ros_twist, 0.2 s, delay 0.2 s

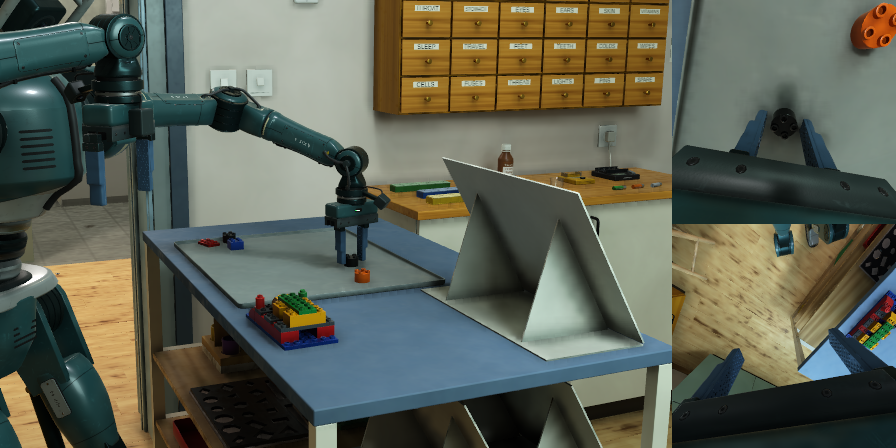R 369 -194 286, 0 0 -100, 0 100 0, 110. L 471 532 24, 1 -1 -100, -57 -82 0, 44. Base. Camera 1049 -1260 503, -32 92 -21, 95 32 0

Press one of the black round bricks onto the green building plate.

right_twist: {linear: {x: 0.000, y: 0.000, z: 0.000}, angular: {x: 0.00, y: 0.00, z: 0.00}}
right_gripper: {position: 0.110}
left_twist: {linear: {x: 0.000, y: 0.001, z: -0.002}, angular: {x: 0.00, y: 0.00, z: 0.00}}
left_gripper: {position: 0.023}
cmd_vel: {linear: {x: 0.000, y: 0.000}, angular: {z: 0.00}}
